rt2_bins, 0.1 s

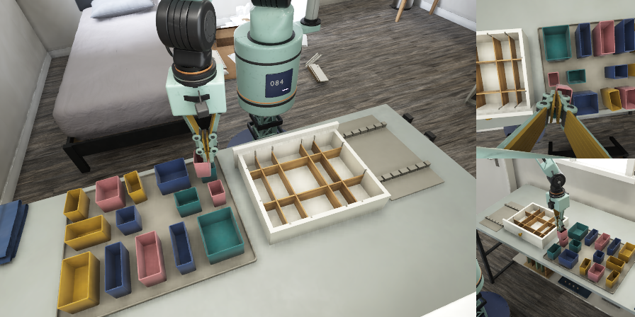R 546 -407 179, 1 -3 -100, -25 -97 3, 2. Camera 1055 -462 713, -64 18 -75, 32 95 -5

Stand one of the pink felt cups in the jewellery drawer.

0 125 151 127 127 127 136 255
